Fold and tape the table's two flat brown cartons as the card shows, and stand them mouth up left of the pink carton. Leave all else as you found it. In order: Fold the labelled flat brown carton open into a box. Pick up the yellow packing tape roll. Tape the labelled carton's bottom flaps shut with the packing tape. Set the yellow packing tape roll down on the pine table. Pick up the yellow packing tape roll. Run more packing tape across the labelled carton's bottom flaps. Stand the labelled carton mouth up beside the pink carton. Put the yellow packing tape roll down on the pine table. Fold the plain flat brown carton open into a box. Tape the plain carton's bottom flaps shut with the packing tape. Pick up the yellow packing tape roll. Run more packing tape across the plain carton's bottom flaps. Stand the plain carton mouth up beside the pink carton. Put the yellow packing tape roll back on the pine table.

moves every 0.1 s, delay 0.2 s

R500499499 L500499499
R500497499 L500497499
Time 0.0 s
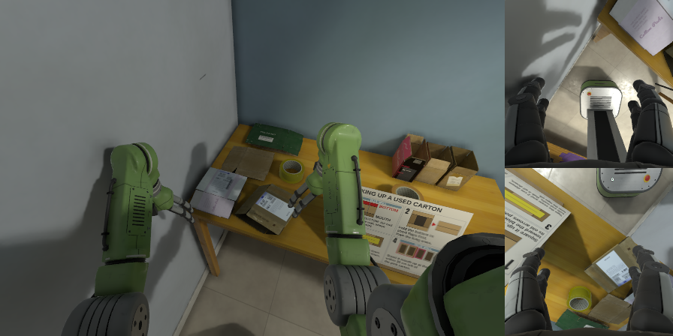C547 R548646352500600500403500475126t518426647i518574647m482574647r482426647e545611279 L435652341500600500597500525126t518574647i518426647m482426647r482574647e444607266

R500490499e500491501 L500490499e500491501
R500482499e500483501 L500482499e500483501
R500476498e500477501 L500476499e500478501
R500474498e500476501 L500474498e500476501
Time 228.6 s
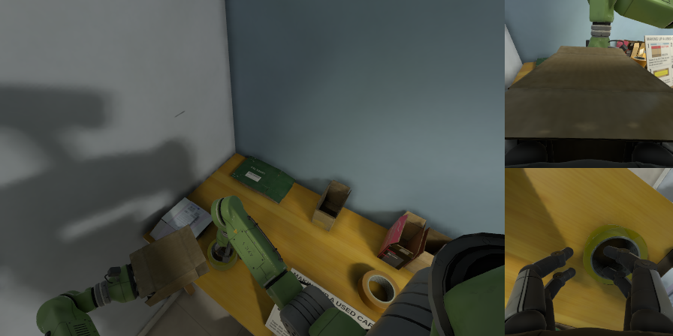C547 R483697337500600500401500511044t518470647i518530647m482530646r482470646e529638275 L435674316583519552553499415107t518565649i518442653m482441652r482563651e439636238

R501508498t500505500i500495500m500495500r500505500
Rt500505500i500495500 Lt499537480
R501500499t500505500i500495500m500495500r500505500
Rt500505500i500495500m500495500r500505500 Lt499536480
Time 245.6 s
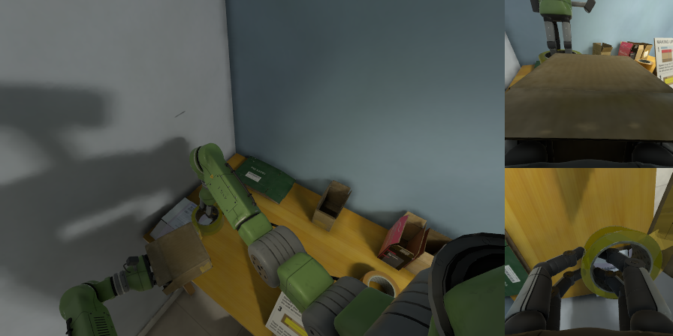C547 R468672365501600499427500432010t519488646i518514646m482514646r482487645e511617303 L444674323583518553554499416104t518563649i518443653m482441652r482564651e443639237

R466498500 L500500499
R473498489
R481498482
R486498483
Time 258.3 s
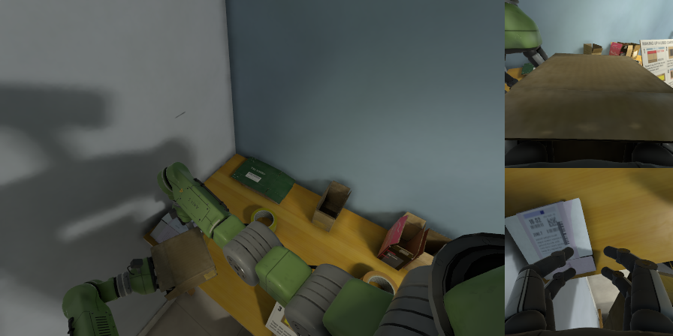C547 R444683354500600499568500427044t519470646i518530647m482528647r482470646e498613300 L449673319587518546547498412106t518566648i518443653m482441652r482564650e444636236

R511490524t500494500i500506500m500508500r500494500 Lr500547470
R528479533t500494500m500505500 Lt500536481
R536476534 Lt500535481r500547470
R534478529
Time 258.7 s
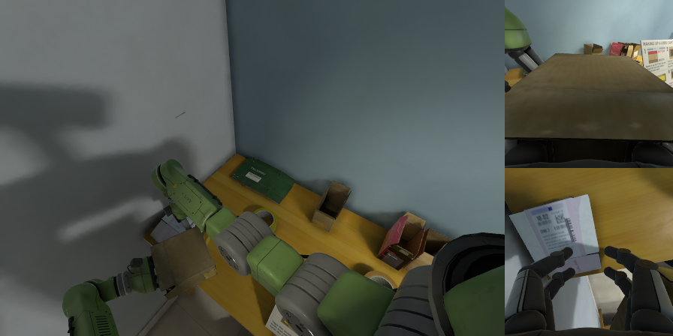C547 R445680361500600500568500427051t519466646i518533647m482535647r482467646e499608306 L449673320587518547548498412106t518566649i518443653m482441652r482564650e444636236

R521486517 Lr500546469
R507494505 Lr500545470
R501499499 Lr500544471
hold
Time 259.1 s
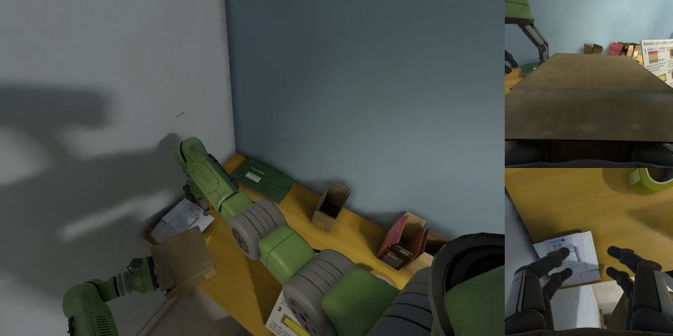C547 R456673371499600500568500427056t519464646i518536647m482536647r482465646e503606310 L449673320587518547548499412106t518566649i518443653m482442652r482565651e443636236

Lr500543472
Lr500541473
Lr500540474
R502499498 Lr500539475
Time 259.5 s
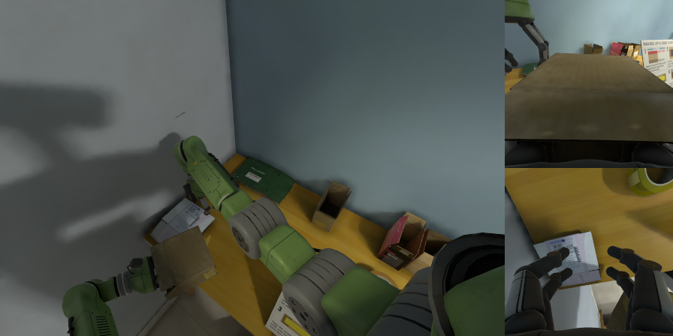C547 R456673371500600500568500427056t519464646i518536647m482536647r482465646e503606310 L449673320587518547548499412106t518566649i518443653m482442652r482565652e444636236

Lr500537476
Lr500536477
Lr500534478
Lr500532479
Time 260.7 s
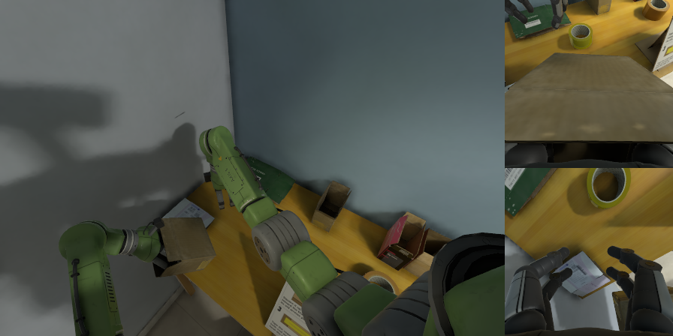C547 R477663372499600501523501403056t519464646i518536647m482536647r482465646e514612306 L446663329555579527545500411107t518565649i518442653m482440652r482563648e443627241

R543484486499539499500 L497478519482502538500r500544474
R544485485498538499500 L498479519482501538500r500546473
R544485485498538499500 L500482514486501529500r500548471
R543485486499539499500 L501490505494501514500
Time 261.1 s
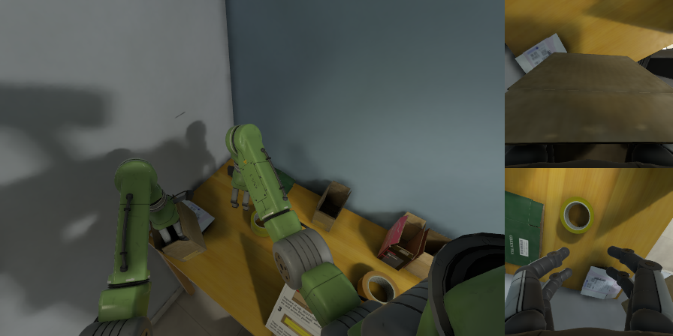C547 R498655365499600501458501409056t519464646i518536647m482536647r482465646e527616296 L443653338496600498543500410107t518565648i518442653m482440652r482563649e448611264

R543484485499539499500 L500498499499500504500
R542483484499539499500 Lm500450469
R532487487499530499500 Lt500536481
R515495494499514499500 L499500499
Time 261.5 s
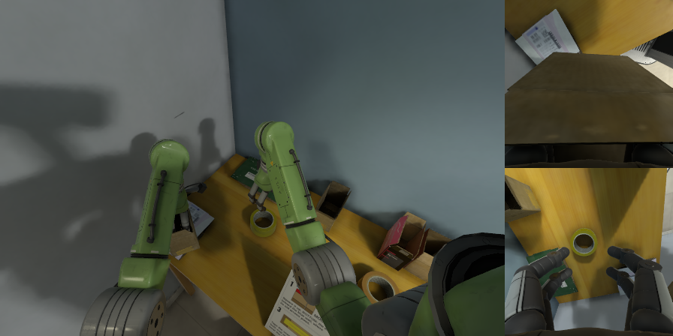C547 R517649359499600501415500447056t519464646i518536647m482536647r482465646e535615288 L442650339483598492543500410107t518565648i518442653m482440652r482563650e450607269

R504500499
Li500448468
R500500499499500500500
Lm500451470
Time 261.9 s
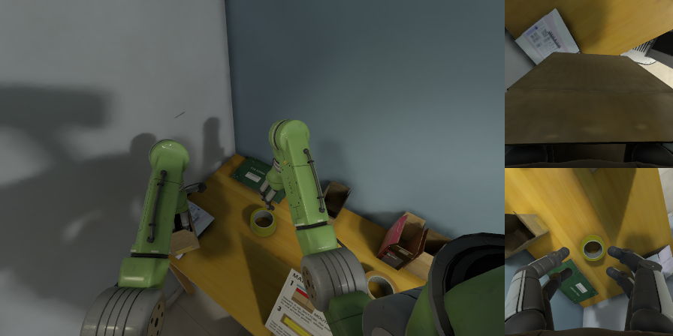C547 R521647358500600501409500458056t519464646i518536647m482536647r482465646e537613287 L442650339484598492543500410107t518565648i518442653m482439652r482563651e450607269

hold
Li500448468m500452470
R499499499
R498499499 L499500499t500536481
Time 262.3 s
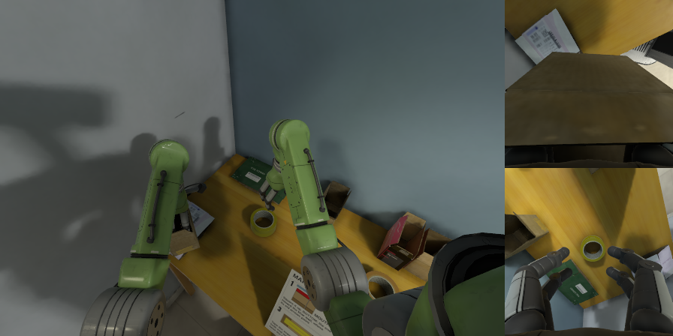C547 R521647358500600500409500458056t519464646i518536647m482536647r482465646e537613287 L442650339484598492543500410107t518564648i518441652m482439652r482562651e450607269

hold
hold
Lm500451470
Lt500537481
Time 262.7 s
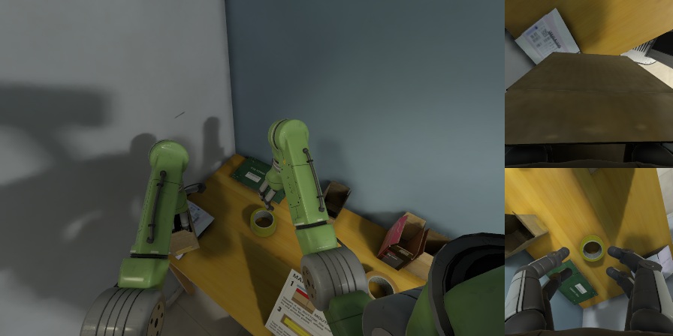C547 R521647357500600500409500458056t519464646i518536647m482536647r482465646e537613287 L442651339484598492543500410106t519564648i518442652m482440651r482563651e450607269

Lm500450469
Lt500537481m500449469 B500500496
L500499499 B500500490
B500500482
Lt500538480 B500500475
B500500468
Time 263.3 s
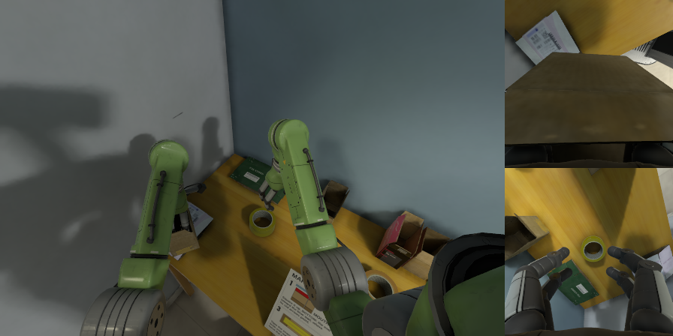C547 R521647357500600500409500458056t519464646i518536647m482536647r482465646e537613287 L442651339484598492543500410107t519564649i518441652m482439651r482562651e450607269

B500500461
B500500454
B500500448
B500500442
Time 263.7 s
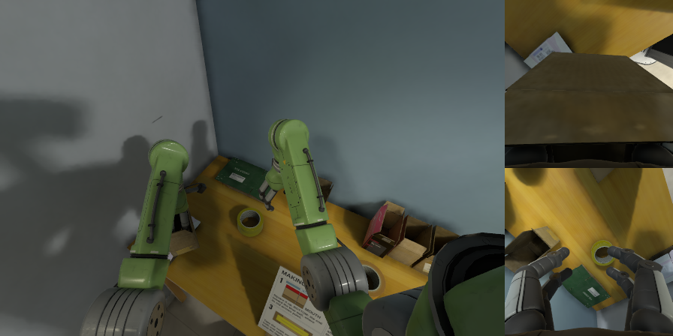C547 R521647357500600500409500458056t519464646i518536647m482536647r482465646e537613287 L442651339484598492543500410107t519564649i518441652m482439652r482562651e450607269

B500500438
B500500433
B500500428
B500500425
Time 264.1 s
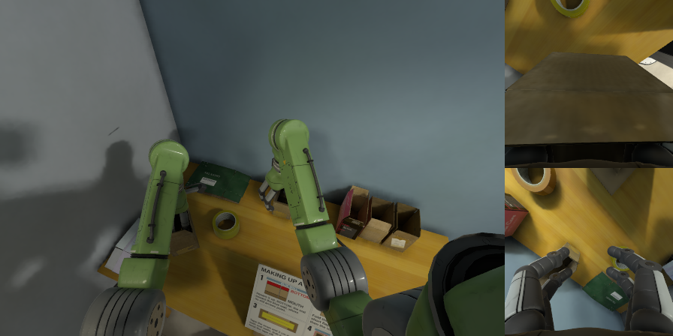C547 R521647357500600500409500458056t519464646i518536647m482536647r482465646e539613286 L442651339484598492543500410107t519564649i518441652m482439652r482562651e451607270

B500499422
B500499420
B500500419
B500500417
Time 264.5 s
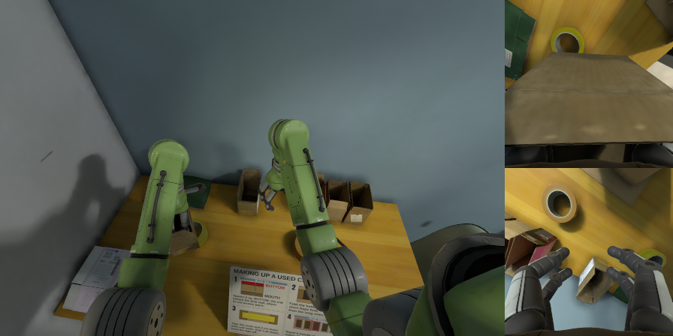C547 R521647357500600500409500458056t519464646i518536647m482536647r482465646e537613287 L442651339484598492543500410107t519564649i518441652m482439652r482562651e450607269

B500500417
B500500418
B500500419
B500500419
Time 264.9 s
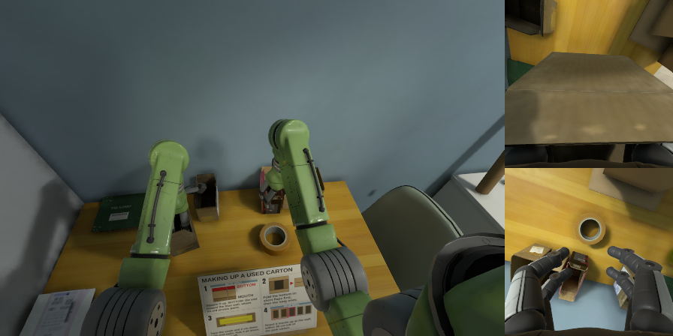C547 R521647357500600500409500458056t519464646i518536647m482536647r482465646e539613286 L442651339484598492543500410107t519564649i518441652m482439652r482562651e451607270

B500500422
B500500425
B500500429
B500500434
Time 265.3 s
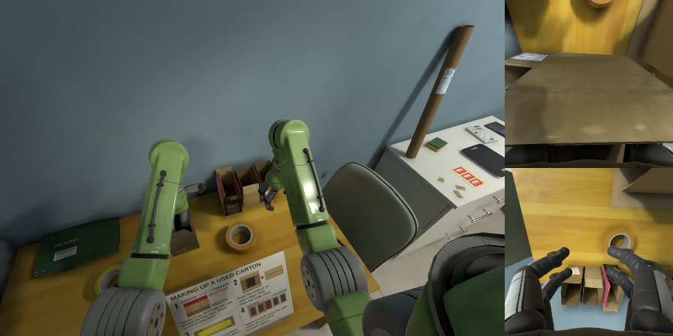C547 R521647357500600500409500458056t519464646i518536647m482536647r482465646e538613286 L442651339484598492543500410107t519564649i518441652m482439652r482562651e451607270

B500500438
B500500443
B500500449
Lt499538480 B500500455
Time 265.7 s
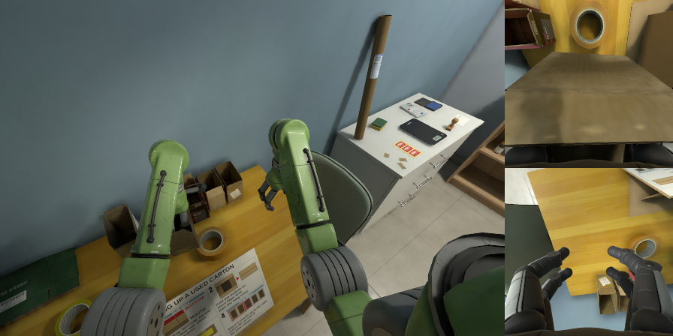C547 R521647357500600500409500458056t519464646i518536647m482536647r482465646e538613286 L442651339483598492543500410107t519564649i518441652m482439652r482562651e451607270

B500500461
B501500468
B501500476
B500500483
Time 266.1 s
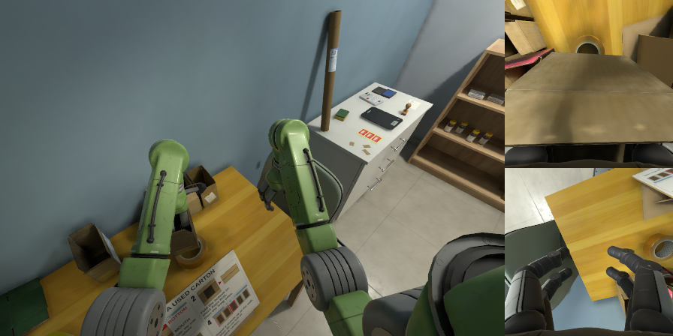C547 R521647357500600500409500458056t519464646i518536647m482536647r482465646e537613287 L442651339483598492543500410107t518564649i518441652m482439652r482562651e450607269

B499500490
Lt499539480
hold
hold
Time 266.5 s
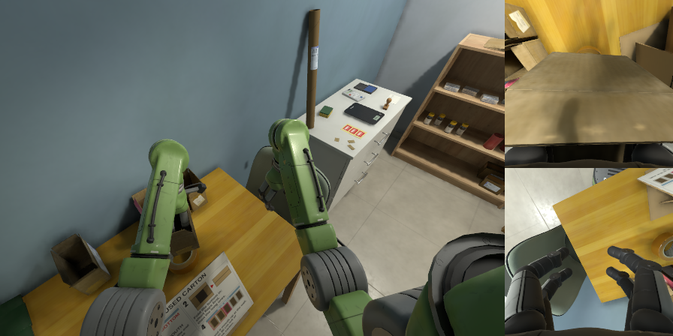C547 R521647357500600500409500458056t519464646i518536647m482536647r482465646e537613287 L442651339483598492543500410107t518564649i518441652m482439652r482562651e450607268

hold
hold
hold
hold
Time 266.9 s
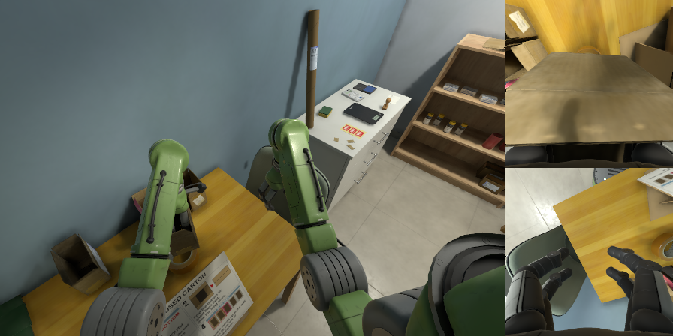C547 R521647358500600500409500458056t519464646i518536647m482536647r482465646e537613287 L442651339484598492543500410107t518564649i518441652m482438651r482561651e450607269

L475499500500496500500e491497504
Re500501501 L449499502500492500500e482491507
L439500502499490499500
L438500502499490500500
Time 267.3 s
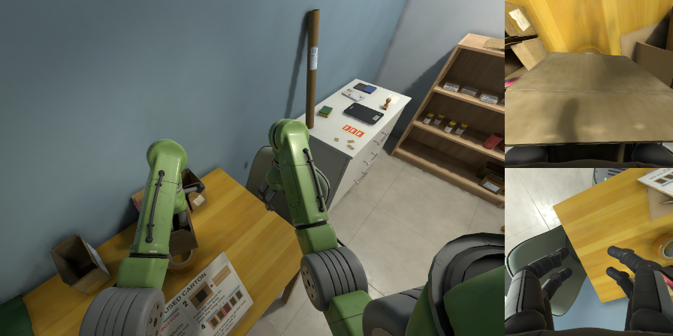C547 R520648358500600500409500458056t519464646i518536647m482536647r482465646e536613287 L434651340484598491546500411107t518564649i518441652m482438651r482561651e446606270

L439500503500490500500
L440499502500490500500
L441498502500490501500
L442500502500490501500
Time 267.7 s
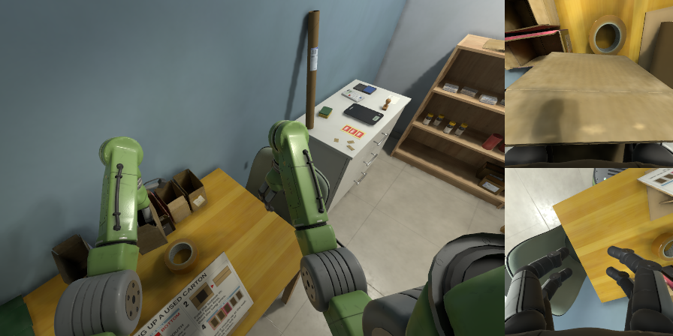C547 R521648357500600500409500458056t519464646i518536647m482536647r482465646e537614287 L409652341487598487559497420107t518563649i518440652m482438651r482561651e435604276

L448507502500490501500e472500516
L457515501501491501500
L468526500501494501500
L478536500
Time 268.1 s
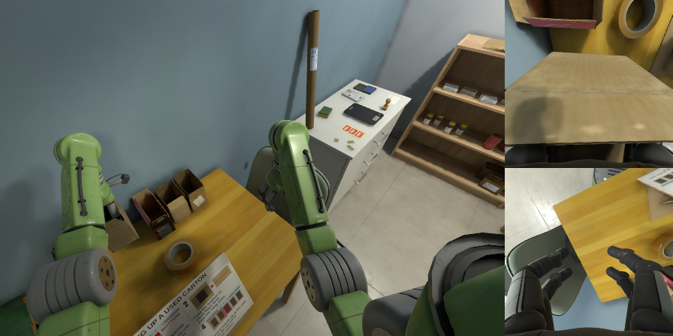C547 R521647357500600500409500458056t519464646i518536647m482536647r482465646e537613287 L385653342489598484571496430107t518563649i518440652m482438651r482561651e423602283

L489547499
L497554500
L500558499
L501555499
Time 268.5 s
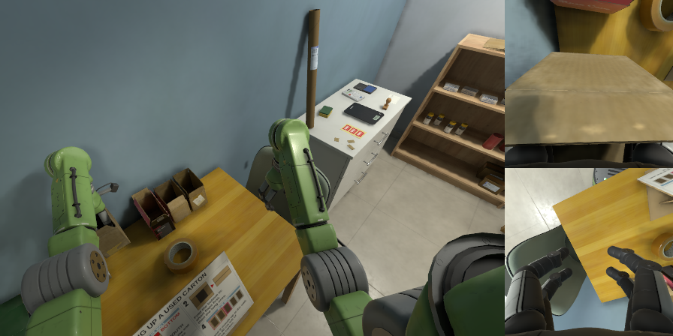C547 R521647357500600500409500458056t519464646i518536647m482536647r482465646e537612287 L377671342490598484574496432107t518563649i518440652m482438651r482561651e420609284

L501540499
L501522499
L501510499
L502506499t500521491i500467484m500470485r500532485
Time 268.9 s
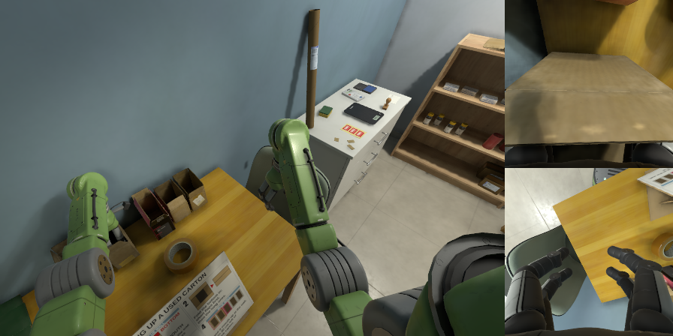C547 R521647357500600500409500458056t519464646i518536647m482536647r482465646e537612287 L376690342490598484574497432107t518563649i518440652m482438651r482561651e419613285

Lt500503496i500488492m500490493r500511493
L501500499t500496497i500496494m500498495r500503495
Lt500494498i500498495m500501496r500502495
Lt500494499i500501497m500504497r500500496
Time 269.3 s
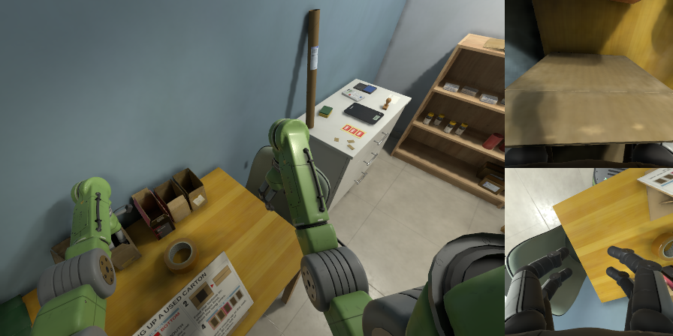C547 R521647357500600500409500458056t519464646i518536647m482536647r482465646e537612287 L376694343489598485573498432102t518560648i518442651m482440650r482558651e419614286

Lt500499500i500498498m500506499
Lt500499500i500499498m500503499r500504498
Lt500502500i500498499m500501500r500503499
Lt500487500i500518499m500520500r500485499
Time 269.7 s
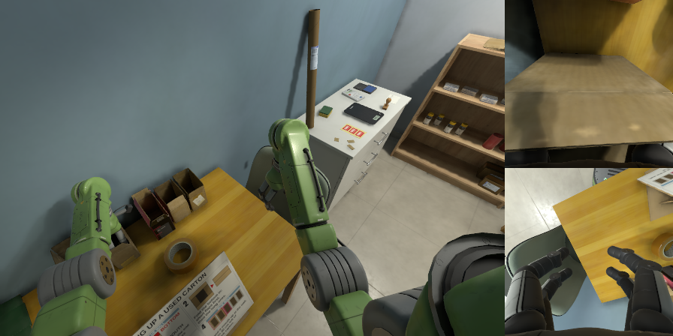C547 R521647357500600500409500458056t519464646i518536647m482536647r482465646e537612287 L376694342489598485573498432091t518554647i518447648m482444647r482548648e419614286

Lt500498500i500499499m500502500r500506499
Lt500498500i500498499m500500499r500500499
L501497499t500498500i500498500m500499500r500498500
L501494499t500490500i500508500m500508500r500495500
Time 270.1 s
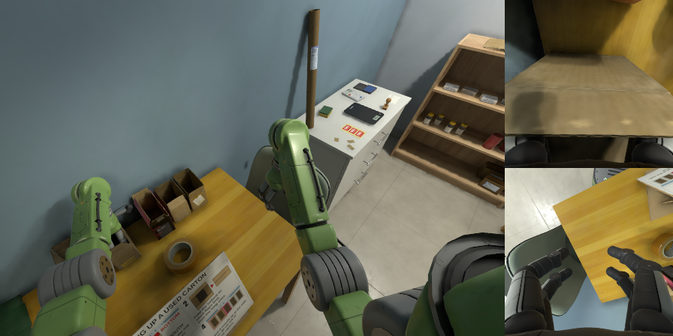C547 R521647357500600500409500458056t519464646i518536647m482536647r482465646e537612287 L376694343489598485573498432079t518549647i518454647m482454647r482544647e419614286

L501490499t500488500i500511500m500512500r500495500
L500484499t500498500i500503500m500504500r500495500
L501475498t500487498i500520497m500520497r500476496
L501466499t500498500i500504500m500504500r500497500e500494499
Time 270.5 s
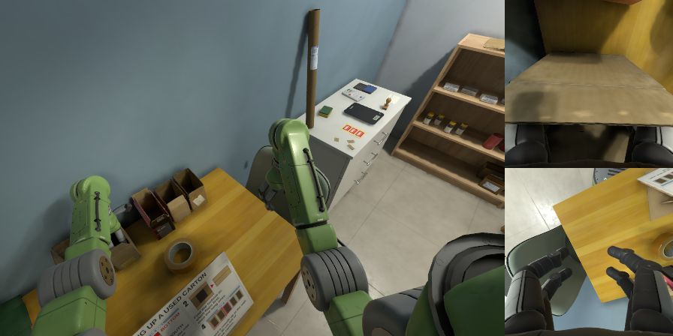C547 R521647357500600500409500458056t519464646i518536647m482536647r482465646e537612287 L376691343489598485573498432068t518542647i518457647m482458647r482542647e419614285

L501461499t500485498i500520496m500519497r500484497
L501460499t500505501i500493501m500492501r500511502
L500460499t500505500r500509501
L503460496
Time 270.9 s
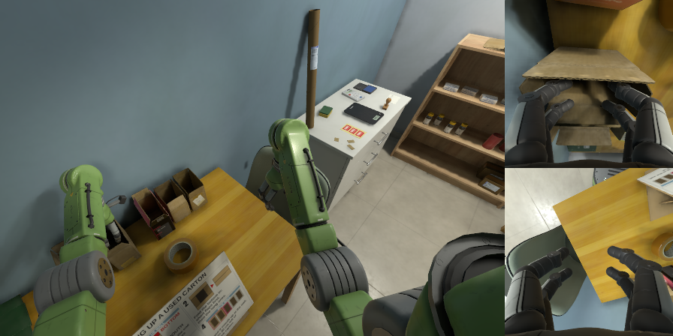C547 R521647357500600500409500458056t519464646i518536647m482536647r482465646e537612287 L376678343489598485573498432049t518534646i518469646m482469646r482530646e420612284

L516463484
L530467470
L538468463
L536469464
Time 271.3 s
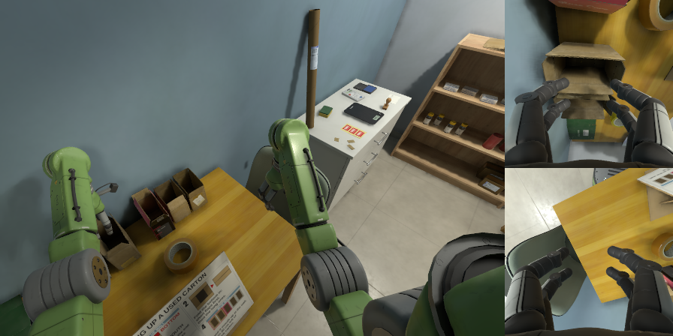C547 R521647357500600500409500458056t519464646i518536647m482536647r482465646e537612287 L381660338489598486573499432061t518539646i518462647m482462647r482538647e425607276

L522481477
L508494493
hold
hold
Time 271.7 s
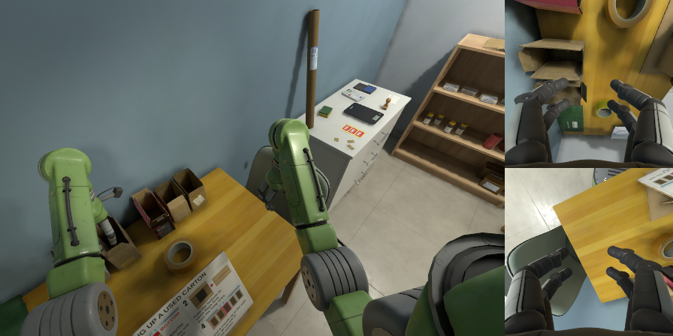C547 R521647358500600500409500458056t519464646i518536647m482536647r482465646e536612288 L392649327488598486573500432061t518539646i518462647m482461647r482539647e431604268

L500500499
hold
L502499496
L502499497
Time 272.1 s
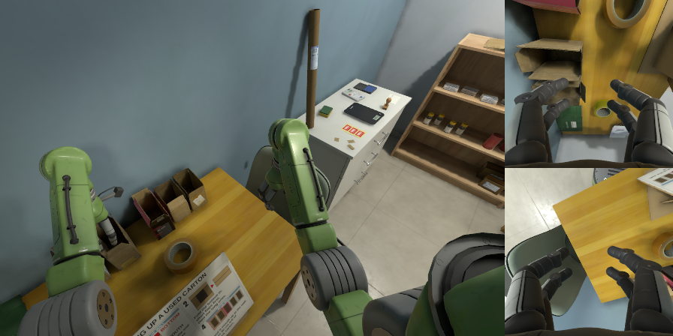C547 R521647357500600500409500458056t519464646i518536647m482536647r482465646e537612287 L392650327489598485573498432061t518539646i518462647m482461647r482539647e432603267

hold
hold
hold
L501499499
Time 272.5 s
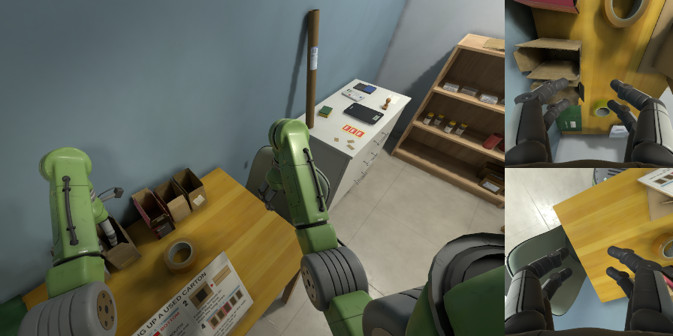C547 R521647358500600500409500458056t519464646i518536647m482536647r482465646e537612288 L393650327489598485573498432061t518539646i518462647m482461647r482539647e431604268

hold
hold
hold
hold
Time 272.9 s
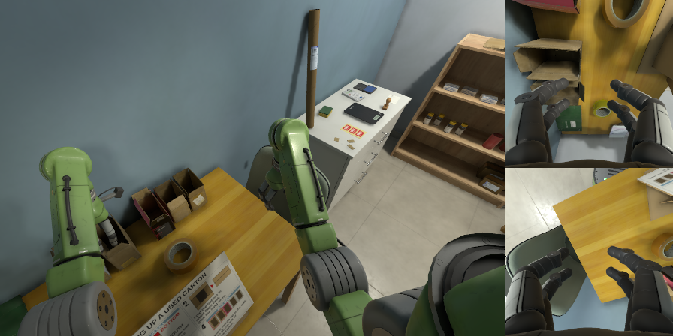C547 R521647357500600500409500458056t519464646i518536647m482536647r482465646e537612287 L393650327489598485573498432061t518539646i518462647m482461647r482539647e432603267

hold
hold
hold
hold
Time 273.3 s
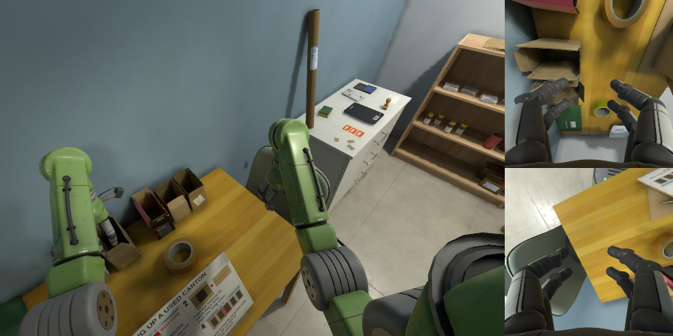C547 R521647357500600500409500458056t519464646i518536647m482536647r482465646e537612287 L393650327489598485573498432061t518539646i518462647m482461647r482539647e432603267

hold
hold
hold
hold
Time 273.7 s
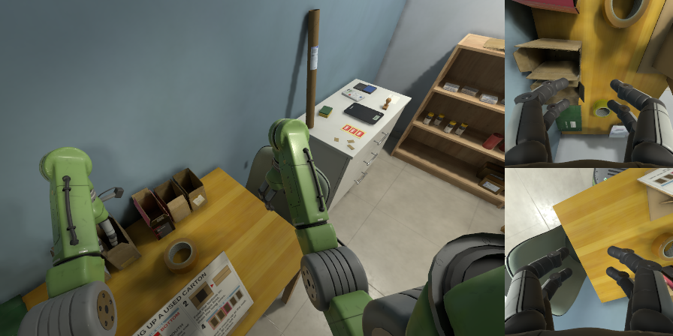C547 R521647357500600500409500458056t519464646i518536647m482536647r482465646e537612287 L393650327489598485573498432061t518539646i518462647m482461647r482539647e432603267

done
